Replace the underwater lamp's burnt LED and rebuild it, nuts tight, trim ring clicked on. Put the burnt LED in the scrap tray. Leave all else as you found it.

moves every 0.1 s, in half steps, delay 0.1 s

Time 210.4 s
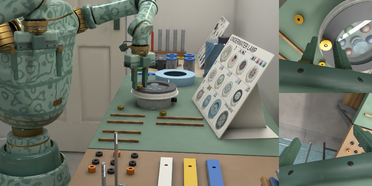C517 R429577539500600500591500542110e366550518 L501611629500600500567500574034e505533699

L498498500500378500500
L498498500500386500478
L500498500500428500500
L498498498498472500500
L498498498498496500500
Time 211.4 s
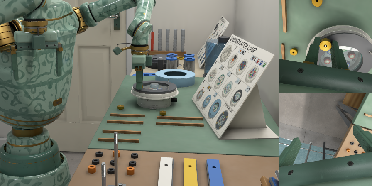C517 R429577539500600500591500542110e366550518 L501611630500600501529499596024e504529697

L500498498498622500500
L500498498498622500500
L500498498498622500500
L500498498498622500500
L500498498498622500500
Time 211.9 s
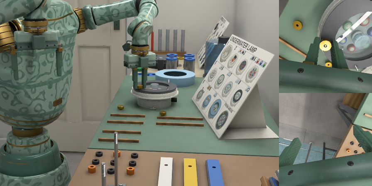C517 R429577539500600500591500542110e366550518 L501611630500600501598500518024e507540700

L500498498498620500500
L500500498498622500500
L500500498498624500500
L498500500498620500500
L498500500500620500500
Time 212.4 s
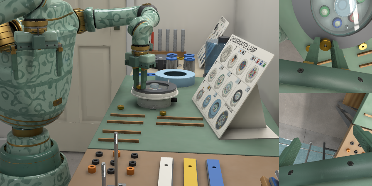C517 R429577539500600500591500542110e366550518 L501611629500600500562500422024e509551702

L498500500500622500500
L498500500500622500500
L498500502500622500500
L498500502500622500500
L498500502500622500500
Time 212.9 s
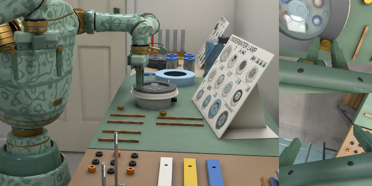C517 R429577539500600500591500542110e366550518 L501611629500600500460500408024e509560701

L498500502500622500500
L500500504500614500500e494546497
L500500504500574500500
hold
L500500504500506500500
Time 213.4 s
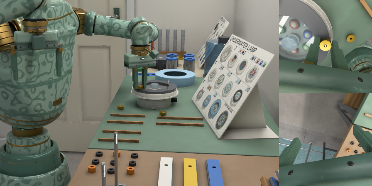C517 R429577539500600500591500542110e365550518 L501611629500600500408500461024e508568700

hold
L500500504500502500516
hold
hold
hold
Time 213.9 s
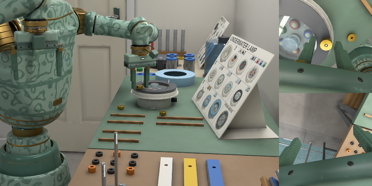C517 R429577539500600500591500542110e366550518 L501611629500600500408500462040e508569701

L500496500
L500484502
L498472504500494500500
L500466522500462500500
L505468544500428500500
L510480571500404500500
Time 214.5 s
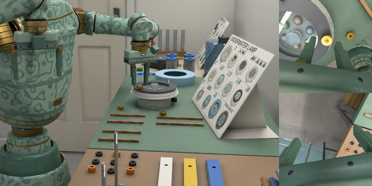C517 R429577539500600500591500542110e366550518 L501605632501600500416500446040e509561706

L512490589500392502500
L513496597500388502500
L513498599500386502500
L513500599500388500500
L513502599502388500500
